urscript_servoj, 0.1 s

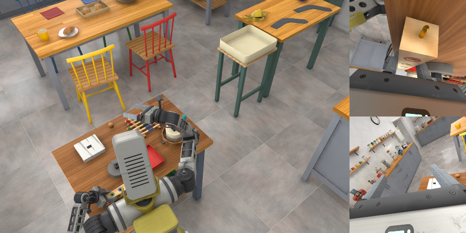R joints 76 38 -10 127 -111 85 53, 407 -142 1301, 78 63 -7, 55 -73 -39, 110. L joints 6 37 -20 126 -109 79 138, 329 88 808, 8 -70 -71, 99 11 0, 40. Torso joints 345. Base. Camera -582 174 2349, 59 -33 -73, -51 -86 -3
servoj([1.3307, 0.6563, -0.1711, 2.2187, -1.9317, 1.4861, 0.9254]) # right
rq_move(0) # right
servoj([0.0982, 0.6400, -0.3524, 2.2064, -1.9089, 1.3775, 2.4151]) # left
rq_move(162) # left
set_torso([0.345])
set_base([0.000, 0.000, 0.0000])

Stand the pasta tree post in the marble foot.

servoj([0.1138, 0.6445, -0.3449, 2.2289, -1.8974, 1.3960, 2.4436]) # left
rq_move(187) # left
